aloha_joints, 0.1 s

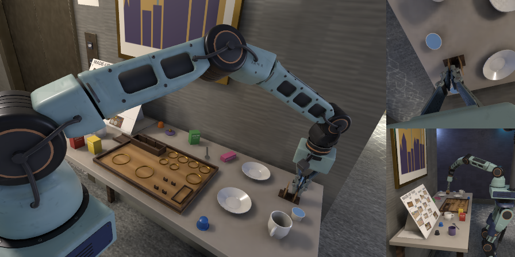R joints 22 67 -33 58 44 58 -58, 601 -392 50, 17 0 -99, -1 100 0, 3. Torso joints 411. Base. Camera -70 -339 521, 77 43 -46, 53 -84 10
[0.380, 1.176, -0.577, 1.008, 0.760, 1.009, -1.013, 0.02, 0.411, 0.000, 0.000, 0.000]

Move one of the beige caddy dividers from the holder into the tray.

[0.380, 1.176, -0.577, 1.009, 0.760, 1.009, -1.013, 0.00, 0.411, 0.000, 0.000, 0.000]
